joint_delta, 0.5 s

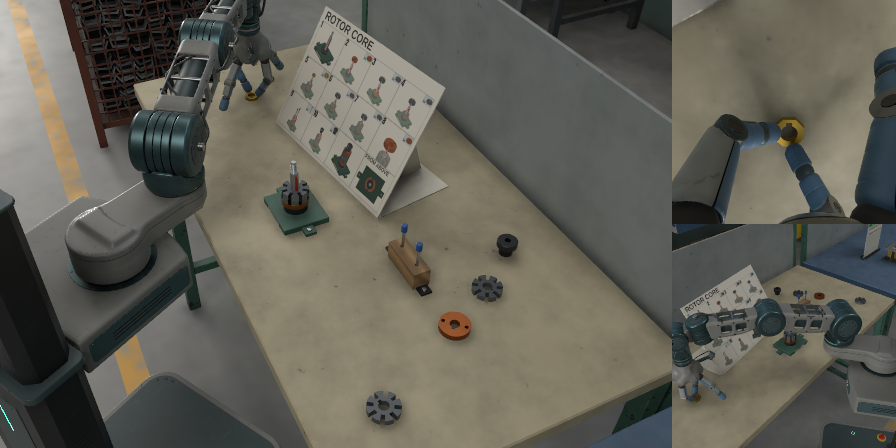R joints 3 -29 70 31 -1 79 -65, 717 234 24, 0 1 -100, -4 100 1, 14, tips 0 -18 157, 114 0 146, 0 15 158, -114 0 146. Torso joints 594. Base. Camera -470 -880 1024, 60 43 -67, 58 -81 0

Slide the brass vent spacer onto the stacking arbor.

R582403429572501499511486t500510496i487500508m500485492r514500508
